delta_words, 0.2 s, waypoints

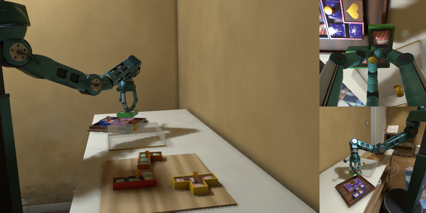R -172 297 1587, 4 100 2, 71 -1 -70, 7, tips 0 -12 152, 11 6 152, -10 6 151. Base. Camera 1214, -1 18 98, 100 3 0

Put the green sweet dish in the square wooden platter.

R left 13 down 26 tipnear 1 cw 2 tipleft 2 close 7t500513493i485489490m514491492 B500500500
